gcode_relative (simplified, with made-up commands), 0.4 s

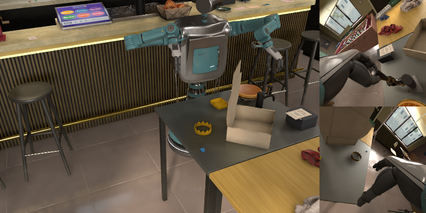R 426 -330 271, 0 0 -100, 97 -26 0, 96, tips 15 -12 123, 21 106 124, 4 106 125. L 633 190 250, 0 0 -100, -87 -49 0, 19, tips 15 -29 124, 23 -63 125, 6 -63 125. Base. Camera 2015 -948 997, -82 26 -50, 32 95 -3

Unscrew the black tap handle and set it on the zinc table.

T2 G91 G1 X0.6 Y0.0 Z2.2 A0.0 B0.2 C40.8 S4.6
